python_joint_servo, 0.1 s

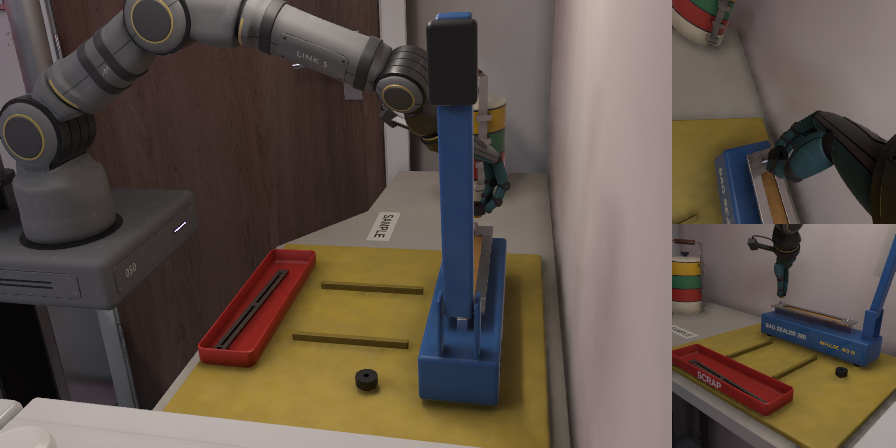R joints 2 48 3 64 29 40 -53, 655 75 136, -1 0 -100, 82 58 -1, 18, tips 13 25 104, 17 55 105, 4 56 105. Torso joints 524. Base. Camera 716 -824 491, -26 89 -39, 97 25 -7
arm.servo_j([0.026, 0.845, 0.055, 1.123, 0.506, 0.699, -0.930])
arm.gripper.move(0.018)
arm.move_thumb(0.013, 0.025, 0.104)
arm.move_index(0.017, 0.055, 0.105)
arm.move_middle(0.004, 0.056, 0.105)
torso.move(0.524)
base.move(0.000, 0.000, 0.000)

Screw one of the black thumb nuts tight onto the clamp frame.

arm.servo_j([0.026, 0.845, 0.057, 1.130, 0.508, 0.688, -0.933])
arm.gripper.move(0.003)
arm.move_thumb(0.015, 0.045, 0.098)
arm.move_index(0.017, 0.041, 0.100)
arm.move_middle(0.004, 0.049, 0.102)
